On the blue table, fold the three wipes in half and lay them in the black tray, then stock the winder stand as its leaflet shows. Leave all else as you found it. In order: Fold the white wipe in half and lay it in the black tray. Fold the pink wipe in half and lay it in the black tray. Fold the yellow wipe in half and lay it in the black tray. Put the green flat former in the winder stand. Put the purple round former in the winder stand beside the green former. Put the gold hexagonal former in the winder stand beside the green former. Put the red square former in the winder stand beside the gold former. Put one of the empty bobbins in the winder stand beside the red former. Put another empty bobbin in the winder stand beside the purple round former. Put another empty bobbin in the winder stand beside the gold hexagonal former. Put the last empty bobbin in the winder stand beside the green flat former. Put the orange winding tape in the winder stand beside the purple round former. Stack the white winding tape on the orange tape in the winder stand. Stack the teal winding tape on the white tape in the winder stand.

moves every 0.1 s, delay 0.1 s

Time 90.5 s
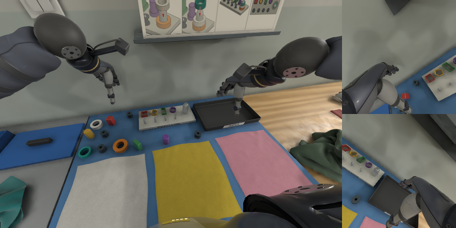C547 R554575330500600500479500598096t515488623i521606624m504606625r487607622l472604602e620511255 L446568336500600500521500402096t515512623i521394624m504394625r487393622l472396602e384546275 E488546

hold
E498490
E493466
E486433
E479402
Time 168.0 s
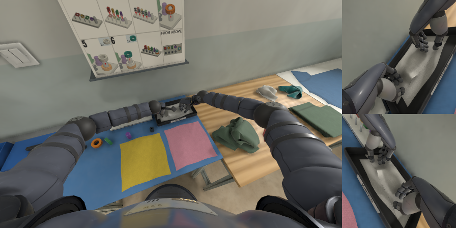C552 R523663377498600499430499572012t515534624i521560625m504560625r488561622l472563609e585582304 L485663369502600501490501401012t515466624i521440625m504440625r487439622l472437609e417595299 E500552

R500501500 L500501499
L500501500
L500501500
R500501500
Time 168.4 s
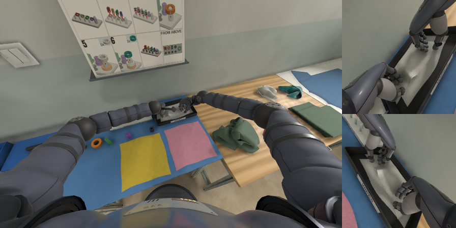C552 R523664377498600499430499572012t515534624i521560625m504560625r488561622l472563609e585582304 L485664369502600501490501401012t515466624i521440625m504440625r487439622l472437609e417596299 E500552

L500501500
hold
R501500500 L501501499
R502501500 L502501498
R503501500 L504501497t500501500m500499500
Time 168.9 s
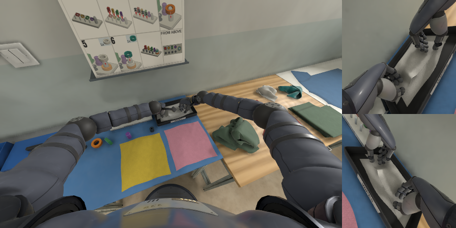C552 R523664377498600499430499571012t515534624i521560625m504560625r488561622l472563609e585583304 L486664369502600501490501401011t515466624i521440625m504440625r487439622l472437609e417596299 E500552

R504501501 L504502497
R505501501t500499500 L504501497
R505501501 L504501497
R504501500 L503502498
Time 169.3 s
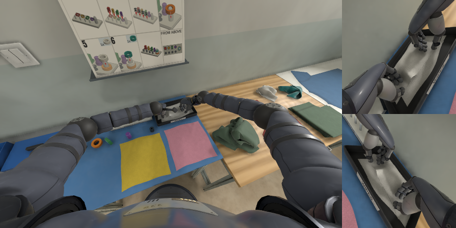C552 R524664378498600499430499572011t515534624i521560625m504560625r488561622l472563609e585583304 L487664368502600501490501401012t515466624i521440625m504440625r487439622l472437609e418596299 E500552

R502501500
Rt499498500 Lt501501501
hold
hold
R500495500 L500497499
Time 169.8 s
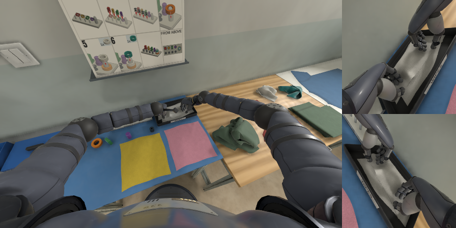C552 R525664378498600499430499571012t515534624i521560625m504560625r488561622l472563609e586583303 L488664367502600501490501401012t515466624i521440625m504440625r487439622l472437609e419597299 E500552

R501488500 L500492499t501502500
R503481498501501500500 L498487500
R504478495501502500500t500501500 L497485499501499501500t500500499
R508477492501505501500 L495485497504497501500
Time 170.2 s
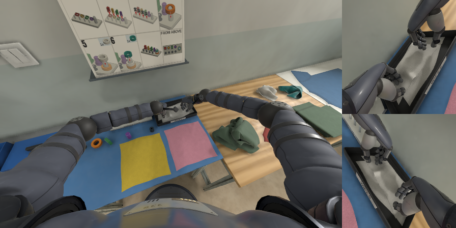C553 R526660377498600499431499572013t515532624i521560625m504560625r488561622l472563609e589580303 L488661366502600500490501401013t515467625i521440625m504439625r487439622l472437609e417595298 E500552

R511480489501508502500 L493487496506494500500
R513482487502510503500e524483491 L491489495506493500500
R513483486502510503500e524485489 L491490495506493501500
R513485486501510502500 L491492495506494501500
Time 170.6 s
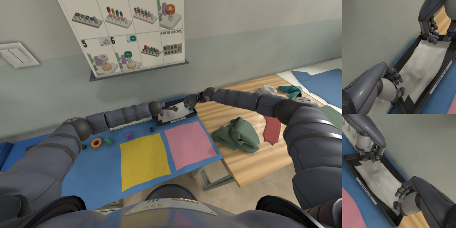C552 R530650373496600503439495579012t515533624i521560625m504560625r488561622l472563609e599572300 L485655365501600508497508400013t516467624i521440625m504439625r487439622l472437609e414595297 E500552

R512487487501509502500 L492493495505495500500
R509490491501506502500 L494494497504496500500
R506494494501504501500 L496496498503497501500
R503497497
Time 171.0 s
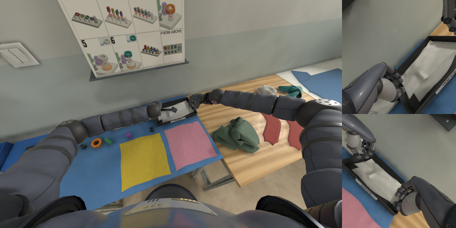C552 R536644368493600506450491586012t515533624i521560625m504560625r488561622l472563609e607570295 L481651364499599516505516401013t516467624i521440625m504439625r487439622l472437609e411596296 E500552

hold
L500500500500500500500
hold
Li500499500
Lt514496500i501486502m500495502r500499500
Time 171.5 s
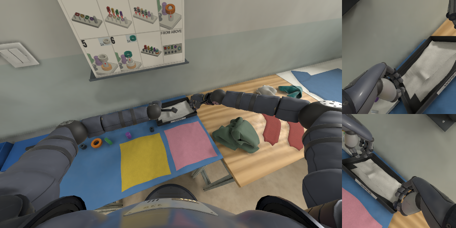C552 R536644367493600506451491587012t515533624i521560625m504560625r488561622l472563609e609570293 L481651363498598517507517402013t516467624i521440625m504439625r487439622l472437609e411596295 E500552

Lt537478492i503457498m499472506r499488503l499495500
Lt548461477i504439488m500441500r497458502l493478499
Lt536448462i504436473m500421479r496433488l489460491
Lt506446456i503461477m501441476r497437478l489454482
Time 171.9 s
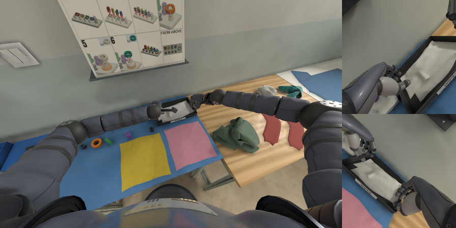C552 R536644367493600506451491587012t515533624i521560625m504560625r488561622l472563609e609570293 L481651363498598517507517402029t551450618i524401625m503411632r486424625l470430610e410596295 E500552

Lt493464469i501482486l494465481
Lt491485487i500493494m501490491l498484489
Lt497500501i497507507m500502502r500494495l499492493
Lt497515511i491537524m499537518r500519512l500504503
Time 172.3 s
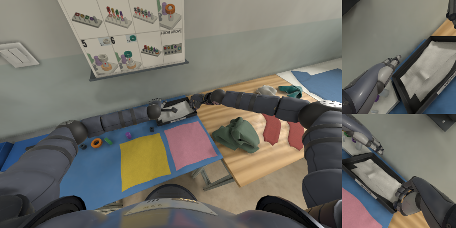C552 R536644367493600506451491587012t515533624i521560625m504560625r488561622l472563609e608570293 L481651364498598517507517402026t560398574i526361601m504352608r483362604l460383591e410596295 E500552

Lt489528514i491570527m500586506r504571512l506539514
Lt476540509i495577515m502594470r507596479l515574497
Lt468543496i499557501m503565452r506575453l517570468
Lt475532495r504531452l506541460
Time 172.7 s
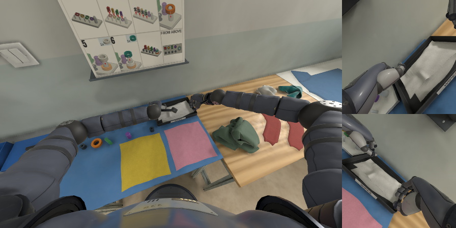C552 R536644367493600506451491587012t515533624i521560625m504560625r488561622l472563609e608570293 L481651363498598517507517402000t548423589i516423629m504434614r486429615l471421604e410596295 E500552

Lt486518494i500510497m501504487l504510471
Lt493506496m500501494r500500492l503500490
L500501500t497502497m500500496l501500495
L500504499i500501500
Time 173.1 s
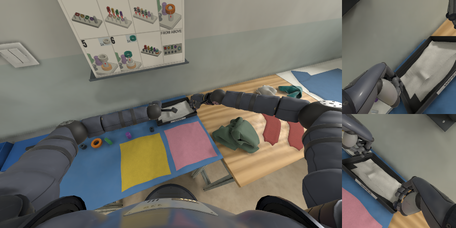C552 R536644367493600506451491587012t515533624i521560625m504560625r488561622l472563609e608570293 L481651363498598517507517402000t523454582i517451625m506456577r490460567l476462562e411596295 E500552

L500507498e501500500
L500511497t499501500i500501500
L499514497
L499516496
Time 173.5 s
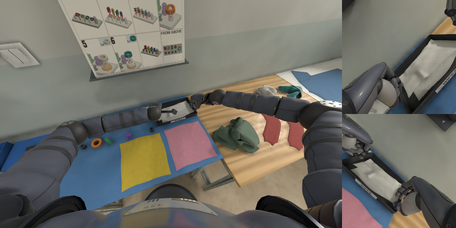C552 R536644367493600506451491587012t515533624i521560625m504560625r488561622l472563609e608570293 L481654363498598517507517402000t521455580i517452625m506457574r490460566l477462560e411597295 E500552

L500515497
L500514497500499499500
L499512497
L500508498
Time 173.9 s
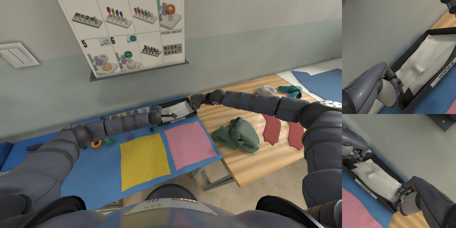C552 R536644367493600506451491587012t515533624i521560625m504560625r488561622l472563609e608570293 L481661361499599517507517402000t521456580i517452625m506457574r490460566l477462560e412600293 E500552

L500506499
hold
hold
hold
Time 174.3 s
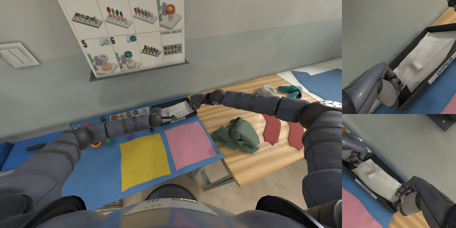C552 R536644367493600506451491587012t515533624i521560625m504560625r488561622l472563609e608570293 L480664361499599517508517402000t521456580i517452625m506457574r490460566l477462560e412602292 E500552

L500500499
hold
hold
L499501500
hold
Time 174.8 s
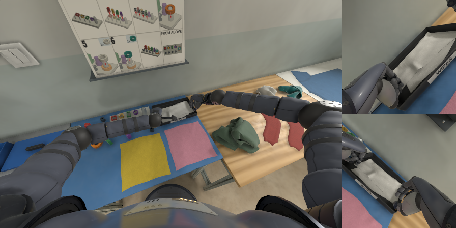C552 R536644367493600506451491587012t515533624i521560625m504560625r488561622l472563609e608570293 L481664361499598517508517402000t521456580i517452625m506457574r490460566l477462560e412602292 E500552

hold
L500500500
L500501500
L501501499
L502501497
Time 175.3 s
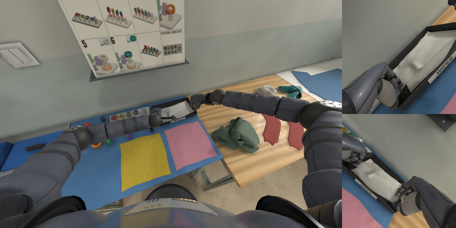C552 R536644367493600506451491587012t515533624i521560625m504560625r488561622l472563609e608570293 L480665361499598517508517402000t521456580i517452625m506457574r490460566l477462560e412602292 E500552

L503501495
L503502494
L503502495
L503501495
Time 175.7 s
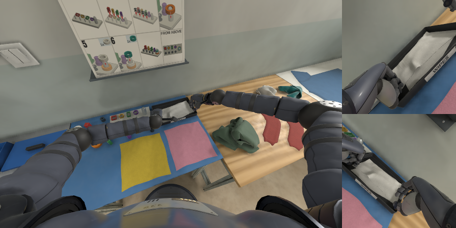C552 R536644367493600506451491587012t515533624i521560625m504560625r488561622l472563609e608570294 L481665359499598517508518402000t521456580i517452625m506457574r490460566l477462560e412603292 E500552

L503501495
L503501495
L503501495
L503501495
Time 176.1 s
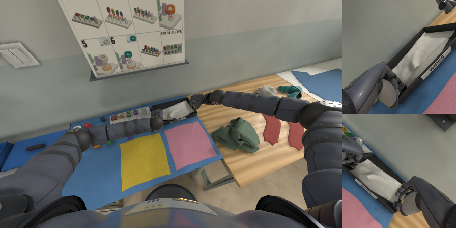C552 R536644367493600506451491587012t515533624i521560625m504560625r488561622l472563609e608570293 L483665357499598517508517402000t521456580i517452625m506457574r490460566l477462560e413603291 E500552

L503501495
L503501495
L503502496
hold
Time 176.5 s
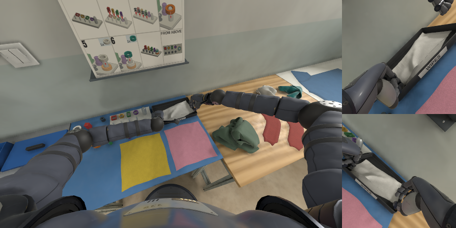C552 R536644367493600506451491587012t515533624i521560625m504560625r488561622l472563609e608570293 L484665355499598517508517402000t521455580i517452625m506457574r490460566l477462560e413604291 E500552

hold
L500502499
Lt501501500
L499499500
L499494501t501501501
L500487502
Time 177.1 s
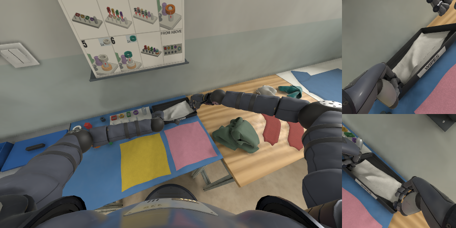C552 R536644367493600506451491587012t515533624i521560625m504560625r488561622l472563609e608570293 L484665354499599517508517402000t521456580i517452625m506457574r490460566l477462560e413604291 E500552

L500481503
L500478505499499500500t499500500
L499478507497497499500
L500479508496496498500e501488509
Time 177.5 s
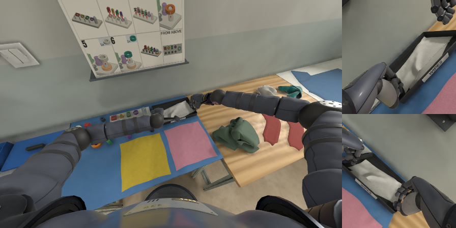C552 R536644367493600506451491587012t515533624i521560625m504560625r488561622l472563609e608570294 L484657356499599516508517402000t522456581i517452625m506457574r490460566l477462560e412602292 E500552

L501482507495496498500
L500485506496497498500
L500489504498498498500
L500494503499499499500
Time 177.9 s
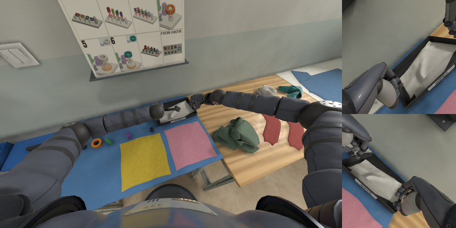C552 R536644367493600506451491587012t515533624i521560625m504560625r488561622l472563609e608570293 L484649359501599510514510402000t521456581i517452625m506457574r490460566l477462560e413598295 E500552

hold
L500500500
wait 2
Lt500499502i500497501m500500501
Lt499502518i499483504m499499512r500501505l501500501
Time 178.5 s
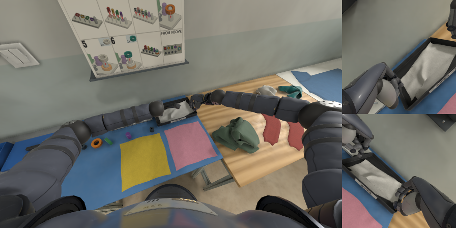C552 R536644367493600506451491587012t515533624i521560625m504560625r488561622l472563609e608570293 L484648359502600509515509402000t521456581i517452625m506457574r490460566l477462560e413597296 E500552

Lt497519538i500468505m498489532r499498526l501503514
Lt495542541i502451500m498460547r498471551l499489539
Lt496552525i504462498m499441538r498443549l494457547
Lt498537507m500448518r499442529l493437529
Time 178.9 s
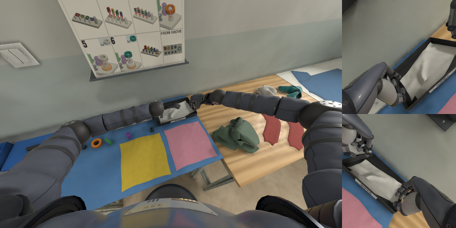C552 R536644367493600506451491587012t515533624i521560625m504560625r488561622l472563609e608570293 L484648359502600509515509402043t517482623i518414629m504435617r489449607l477461587e413597296 E500552

Lt499519498i503487497m500476502r499458505l495445505
Lt499508498m500490499l500476496
Lr500491498l501491496
Rt500495500i500505500m500505500r500504500l500505500 L501499499t500494501i500504501m500505500r500503499l501500500
